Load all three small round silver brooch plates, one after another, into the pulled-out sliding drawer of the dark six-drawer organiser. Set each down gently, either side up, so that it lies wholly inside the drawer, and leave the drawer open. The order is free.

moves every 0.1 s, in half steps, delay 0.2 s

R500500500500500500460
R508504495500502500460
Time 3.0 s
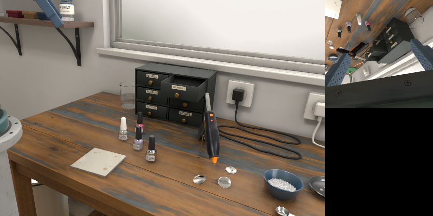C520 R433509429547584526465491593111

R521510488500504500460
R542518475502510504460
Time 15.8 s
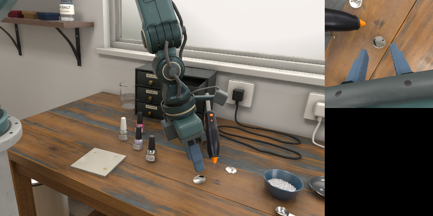C520 R522579377532594508523500403041

R504512502
R510526503
R514538503500502500500
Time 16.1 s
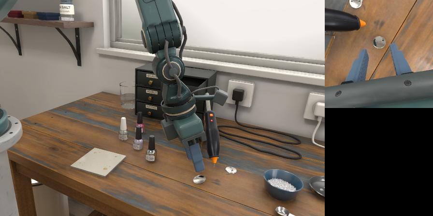C520 R522579377532594508523500403041

R516544502
R514540503
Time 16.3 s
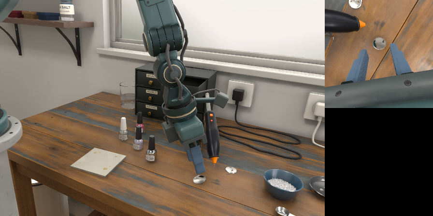C520 R523582377532594508523500403041

R510532503
R508520503
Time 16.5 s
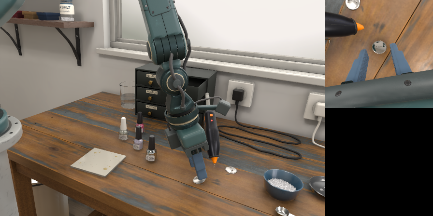C520 R525586378532594508522500402041

R504512502
R502506500
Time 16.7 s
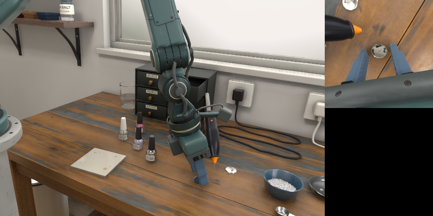C520 R526589378532594508522500402041

hold
hold
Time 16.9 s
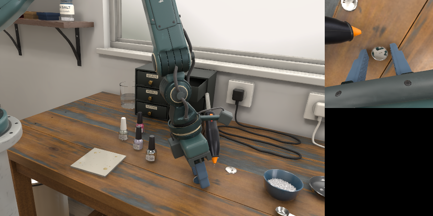C520 R526590378532594508522500402041

R500500500500500498460
hold
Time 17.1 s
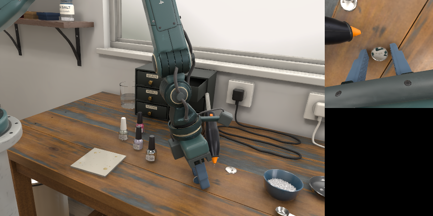C520 R526590378532594508522500402041

hold
hold
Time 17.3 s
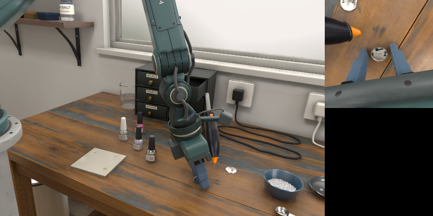C520 R526590378533594507522500402041

hold
hold
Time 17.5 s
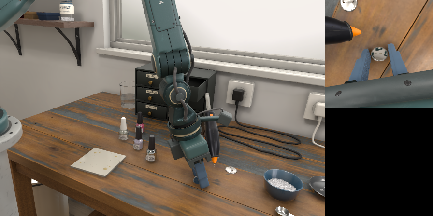C520 R526590378533594507522500402029

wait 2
R496488500
R492474501
R489450509500494500500
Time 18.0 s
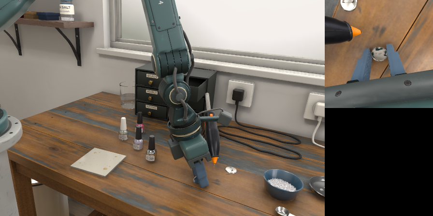C520 R526590378533594507522500402029

R486430524500488502500
R487416550500478500500
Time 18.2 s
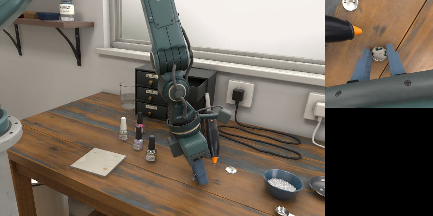C520 R525587378533594508522500403029

R487410572500470500500
R489414588500462500500
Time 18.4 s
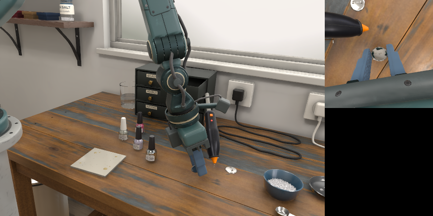C520 R524582380533594509526500403029

R490418596502460500500
R491424602502458500500
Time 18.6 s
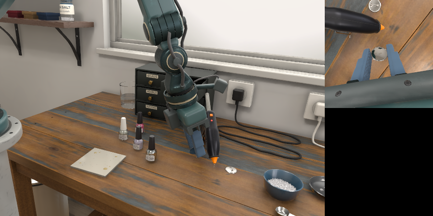C520 R522571389531594513538500407029

R491430604502460500500
R493432607502460498500
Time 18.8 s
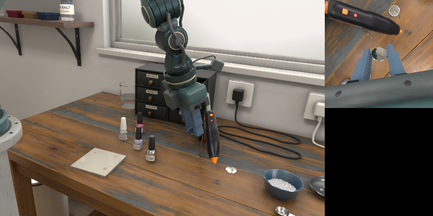C520 R521562398529594517551500414029

R491434610502460498500
R493438609502460498500
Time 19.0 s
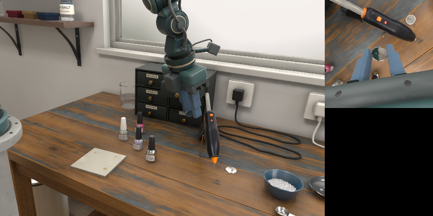C520 R520556409527594522562500422029

R493442609502462500500
R492448613502462500500
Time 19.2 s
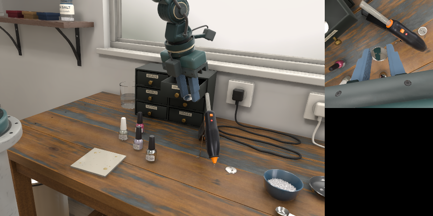C520 R519549419524594525572500431029

R492456613502464498500
R494472611504466498500
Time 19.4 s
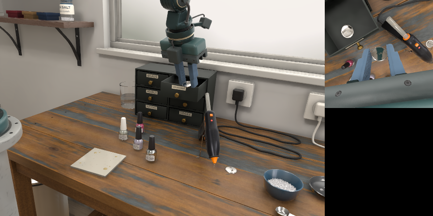C520 R519543430521593529581500441029

R495490603504472498500
R495512571502482500500
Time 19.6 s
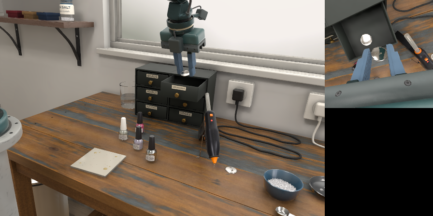C520 R518539442518593532587500451029

R498522538
R499518512
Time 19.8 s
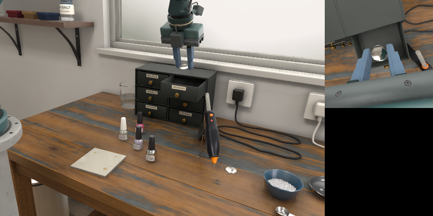C520 R517539449516593534591500458029

hold
hold
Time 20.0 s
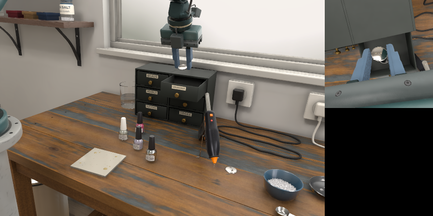C520 R517541454515593534592500461029

hold
R502514498
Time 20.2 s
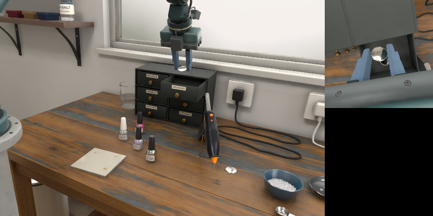C520 R517542454515593534592500461029

R504528498
R504546498500498500500
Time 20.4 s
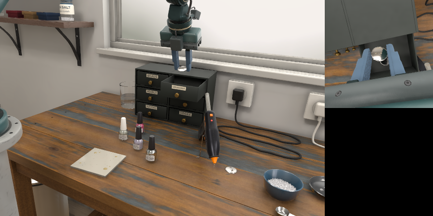C520 R517542454515593535592500461029

R504554500
R503552506
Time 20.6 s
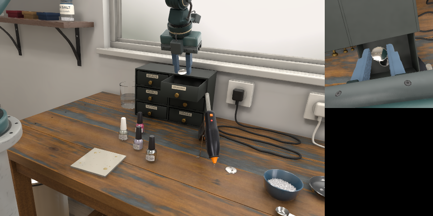C520 R517547454515593535592500461029

R505546510
R505536512
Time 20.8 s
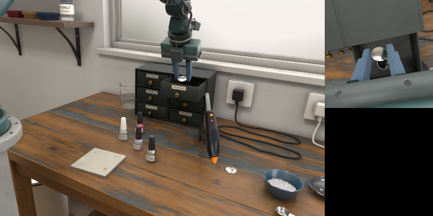C520 R518551454514593535592500462029

R503528508
R500518504
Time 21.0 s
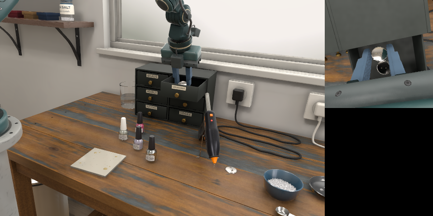C520 R518556455514593535592500462029

R500512502500500500510
R500506500500500500507
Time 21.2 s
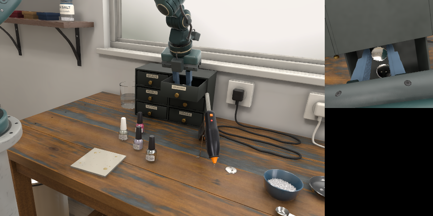C520 R518558456515593535592500462029

hold
hold
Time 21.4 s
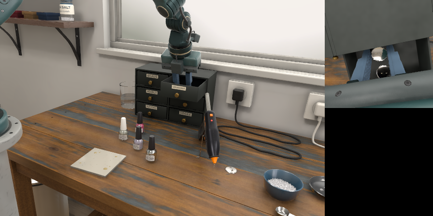C520 R518559456514593535592500462032

hold
hold
